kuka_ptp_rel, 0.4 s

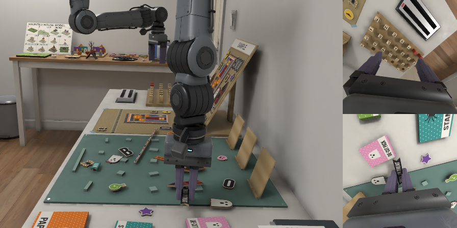R joints -1 79 -97 73 8 6 38, -6 -645 847, 0 0 -100, -81 58 0, 16. L joints 0 0 2 101 0 -101 -2, 430 259 993, 0 0 -100, 0 100 0, 94. Torso joints 738. Base. Camera -387 -1173 1214, 52 81 -29, 85 -53 4

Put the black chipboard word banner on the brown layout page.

R: PTP_REL {A1 0.45, A2 2.43, A3 1.17, A4 13.21, A5 -1.10, A6 -10.71, A7 -2.43}
R: GRIP(10.0)
